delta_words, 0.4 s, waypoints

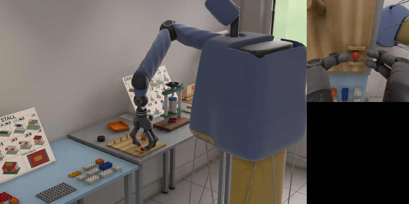R -50 1045 2360, 5 100 -3, 76 -5 -65, 41, tips 0 -33 159, 15 31 160, -15 31 160. Base. Camera 1815, 0 32 95, 100 0 0

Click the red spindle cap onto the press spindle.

R right 2 down 14 near 2 tipaway 0 close 4t500504499i500498499m500498499 B500500500
